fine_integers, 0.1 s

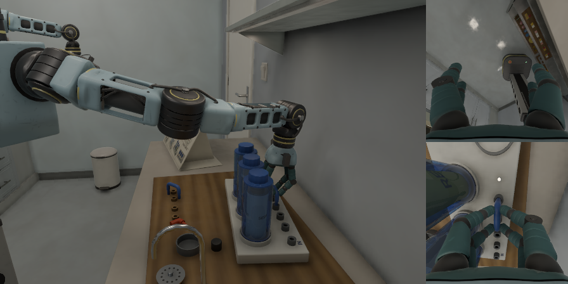R 444 -606 92, -5 8 -100, 60 -80 -9, 5, tips 18 -10 130, 19 11 131, -19 10 131, -19 -11 130. L 448 318 325, 0 0 -100, 0 -100 0, 112, tips 19 66 131, 19 -66 131, -19 -66 131, -19 66 131. Base. Camera -249 -842 470, 79 52 -32, 55 -84 0
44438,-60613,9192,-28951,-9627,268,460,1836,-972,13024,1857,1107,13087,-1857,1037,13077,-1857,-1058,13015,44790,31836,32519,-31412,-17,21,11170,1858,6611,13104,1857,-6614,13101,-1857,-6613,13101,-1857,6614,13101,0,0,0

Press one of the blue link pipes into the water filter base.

44382,-60572,8167,-28905,-9651,342,0,1813,1636,11512,1957,-3168,9407,-1857,-3155,9484,-1757,2859,10004,44790,31829,32515,-31404,-17,6,11170,1858,6611,13104,1857,-6614,13101,-1857,-6613,13101,-1857,6613,13101,1,-7,1
